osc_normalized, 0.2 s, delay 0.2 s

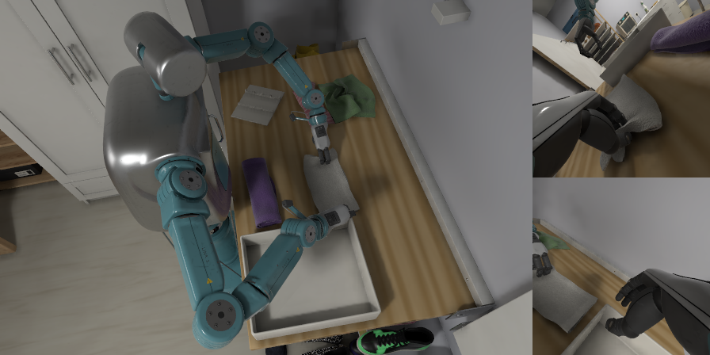R 436 -273 947, 12 33 -94, 98 12 16, 34, tips 15 22 124, 21 72 125, 4 72 125. L 493 41 798, 6 -21 -98, -2 98 -21, 8, tips 15 -38 122, 21 -60 125, 4 -61 124. Base. Camera 252 -715 1915, 2 55 -84, 98 -19 -11

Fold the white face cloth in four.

[0.000, 0.000, 0.000, 0.000, 0.000, 0.000, 0.28, 0.000, 0.000, 0.000, 0.000, 0.000, 0.000, 0.000, 0.000, 0.000, 0.002, -0.004, 0.021, 0.000, 0.000, 0.000, 1.00, 0.002, -0.011, -0.005, -0.001, 0.010, 0.001, 0.000, 0.000, 0.000, 0.000, 0.000, 0.000]
